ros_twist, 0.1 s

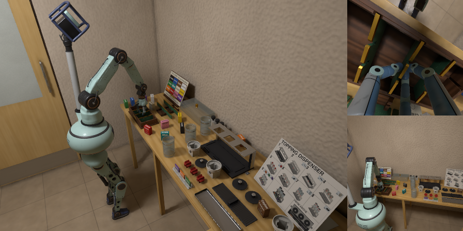R 406 121 40, -7 0 -100, 2 100 0, 1, tips 0 -13 146, 6 3 146, -5 3 146. Base. Camera -160 -1641 1130, 38 76 -53, 88 -47 -5

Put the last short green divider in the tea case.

twist: {linear: {x: 0.000, y: 0.014, z: 0.000}, angular: {x: 0.00, y: 0.00, z: 0.00}}
gripper: {position: 0.000}
thumb: {thumb_x: 0.000, thumb_y: -0.060, thumb_z: 0.030}
index: {index_x: 0.080, index_y: 0.050, index_z: 0.050}
middle: {middle_x: -0.080, middle_y: 0.050, middle_z: 0.050}
cmd_vel: {linear: {x: 0.000, y: 0.000}, angular: {z: 0.00}}
